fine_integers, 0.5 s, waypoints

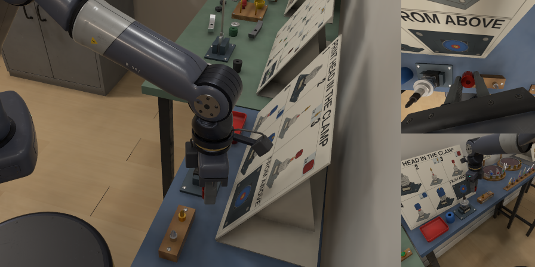R 461 -411 85, 0 0 -100, -37 -93 0, 27. Camera 231 -827 638, 34 68 -65, 91 -42 3
46129,-41073,8529,30805,-5937,26,2689

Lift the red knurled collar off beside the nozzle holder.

45786,-41803,1929,29398,-10966,84,0
